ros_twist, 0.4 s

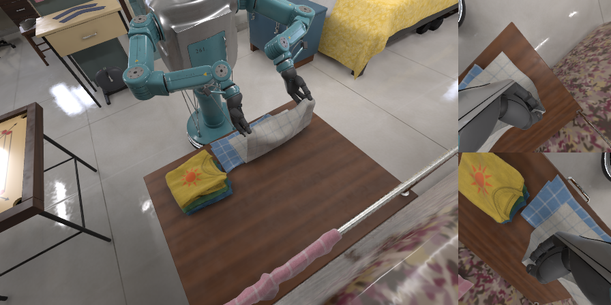R 706 -126 880, 99 0 -12, -12 0 -99, 0, tips 17 43 122, 22 56 125, 4 56 124. L 707 139 880, 99 0 -11, 11 0 99, 0, tips 15 -44 122, 22 -54 125, 4 -53 124. Base. Camera 1115 -372 1430, -55 21 -81, 51 85 -12

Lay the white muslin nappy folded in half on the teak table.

right_twist: {linear: {x: -0.054, y: -0.008, z: -0.025}, angular: {x: 0.00, y: 0.18, z: 0.00}}
right_gripper: {position: 0.000}
right_thumb: {thumb_x: 0.000, thumb_y: 0.000, thumb_z: 0.000}
right_index: {index_x: 0.000, index_y: 0.000, index_z: 0.000}
right_middle: {middle_x: 0.000, middle_y: 0.000, middle_z: 0.000}
left_twist: {linear: {x: -0.054, y: 0.004, z: -0.025}, angular: {x: 0.01, y: 0.20, z: 0.00}}
left_gripper: {position: 0.000}
left_thumb: {thumb_x: 0.000, thumb_y: 0.000, thumb_z: 0.000}
left_index: {index_x: 0.000, index_y: 0.000, index_z: 0.000}
left_middle: {middle_x: 0.000, middle_y: 0.000, middle_z: 0.000}
cmd_vel: {linear: {x: 0.000, y: 0.000}, angular: {z: 0.000}}
